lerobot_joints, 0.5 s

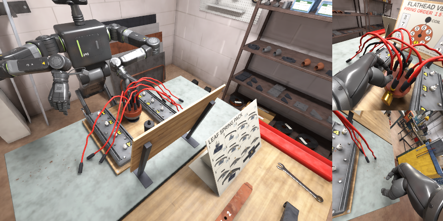R joints 95 57 -87 115 57 -101 80, 467 -309 212, -9 -15 -99, 87 -50 0, 17, tips 15 24 125, 15 70 126, 6 43 74, -10 40 66, -22 39 60. L joints 85 25 -99 116 22 -95 159, 514 31 170, 59 -43 -69, -64 -76 -7, 3, tips 16 -34 123, 16 -58 125, 7 -45 63, -10 -43 56, -22 -42 51. Torso joints 325. Base. Camera 1198 -338 764, -53 50 -68, 66 75 5
{"right_j1.pos": 95.0, "right_j2.pos": 56.9, "right_j3.pos": -86.6, "right_j4.pos": 115.1, "right_j5.pos": 56.9, "right_j6.pos": -101.0, "right_j7.pos": 79.7, "right_grip.pos": 18, "right_thumb_x.pos": 15.0, "right_thumb_y.pos": 24.1, "right_thumb_z.pos": 124.6, "right_index_x.pos": 15.5, "right_index_y.pos": 69.9, "right_index_z.pos": 125.8, "right_middle_x.pos": 6.3, "right_middle_y.pos": 43.1, "right_middle_z.pos": 74.1, "right_ring_x.pos": -10.0, "right_ring_y.pos": 40.0, "right_ring_z.pos": 65.9, "right_little_x.pos": -21.5, "right_little_y.pos": 38.7, "right_little_z.pos": 59.8, "left_j1.pos": 85.4, "left_j2.pos": 24.7, "left_j3.pos": -99.1, "left_j4.pos": 116.5, "left_j5.pos": 21.9, "left_j6.pos": -95.1, "left_j7.pos": 159.0, "left_grip.pos": 3, "left_thumb_x.pos": 16.0, "left_thumb_y.pos": -33.9, "left_thumb_z.pos": 123.5, "left_index_x.pos": 15.8, "left_index_y.pos": -58.2, "left_index_z.pos": 125.3, "left_middle_x.pos": 6.9, "left_middle_y.pos": -45.4, "left_middle_z.pos": 62.8, "left_ring_x.pos": -9.8, "left_ring_y.pos": -42.9, "left_ring_z.pos": 55.6, "left_little_x.pos": -21.7, "left_little_y.pos": -41.5, "left_little_z.pos": 50.7, "t1.pos": 324.9, "forward.pos": 0.0, "left.pos": 0.0, "turn_left.pos": 0.0}

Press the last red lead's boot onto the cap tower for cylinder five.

{"right_j1.pos": 95.0, "right_j2.pos": 56.8, "right_j3.pos": -86.6, "right_j4.pos": 115.0, "right_j5.pos": 56.8, "right_j6.pos": -101.0, "right_j7.pos": 79.7, "right_grip.pos": 18, "right_thumb_x.pos": 15.1, "right_thumb_y.pos": 24.1, "right_thumb_z.pos": 124.6, "right_index_x.pos": 15.3, "right_index_y.pos": 69.9, "right_index_z.pos": 125.6, "right_middle_x.pos": 6.2, "right_middle_y.pos": 43.3, "right_middle_z.pos": 74.3, "right_ring_x.pos": -10.0, "right_ring_y.pos": 40.0, "right_ring_z.pos": 65.5, "right_little_x.pos": -21.2, "right_little_y.pos": 38.8, "right_little_z.pos": 59.0, "left_j1.pos": 82.7, "left_j2.pos": 24.7, "left_j3.pos": -98.1, "left_j4.pos": 116.0, "left_j5.pos": 19.9, "left_j6.pos": -95.2, "left_j7.pos": 158.0, "left_grip.pos": 0, "left_thumb_x.pos": 20.2, "left_thumb_y.pos": -66.4, "left_thumb_z.pos": 108.2, "left_index_x.pos": 23.7, "left_index_y.pos": -21.7, "left_index_z.pos": 104.5, "left_middle_x.pos": 6.9, "left_middle_y.pos": -44.5, "left_middle_z.pos": 63.3, "left_ring_x.pos": -10.0, "left_ring_y.pos": -42.7, "left_ring_z.pos": 55.6, "left_little_x.pos": -21.3, "left_little_y.pos": -41.5, "left_little_z.pos": 50.8, "t1.pos": 325.0, "forward.pos": -0.1, "left.pos": -0.1, "turn_left.pos": 0.0}
